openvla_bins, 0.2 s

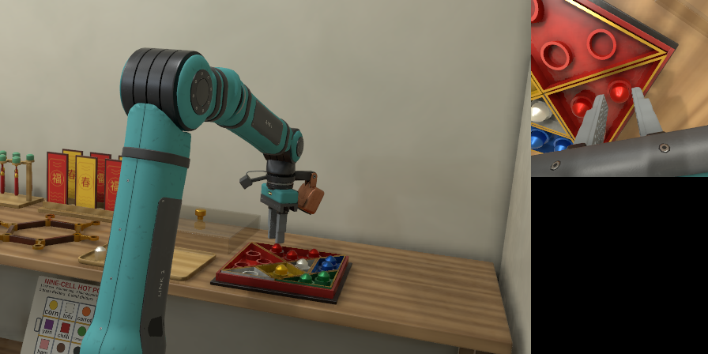R 26 143 1498, -7 98 18, -42 -19 89, 31. Camera 468, 7 -98 -18

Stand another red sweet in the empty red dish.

102 124 120 128 128 128 73
